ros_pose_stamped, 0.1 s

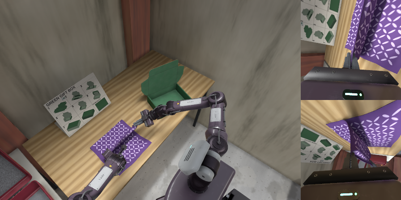R 584 -213 921, 54 65 -53, -84 46 -29, 2. L 579 58 915, 73 -14 -66, -68 -16 -72, 2. Base. Camera 53 302 2073, 39 -50 -77, -78 -63 1
right_pose: {position: {x: 0.5842, y: -0.2127, z: 0.9211}, orientation: {x: -0.504, y: 0.716, z: 0.125, w: 0.466}}
right_gripper: {position: 0.0019}
left_pose: {position: {x: 0.5789, y: 0.0577, z: 0.9148}, orientation: {x: -0.675, y: 0.613, z: -0.351, w: 0.213}}
left_gripper: {position: 0.0020}
base: {forward: 0.0000, left: 0.0000, turn_left: 0.000}

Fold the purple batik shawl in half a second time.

right_pose: {position: {x: 0.5647, y: -0.2132, z: 0.9014}, orientation: {x: -0.530, y: 0.704, z: 0.117, w: 0.458}}
right_gripper: {position: 0.0005}
left_pose: {position: {x: 0.5618, y: 0.0582, z: 0.8960}, orientation: {x: -0.675, y: 0.615, z: -0.348, w: 0.211}}
left_gripper: {position: 0.0021}
base: {forward: 0.0001, left: 0.0000, turn_left: 0.000}
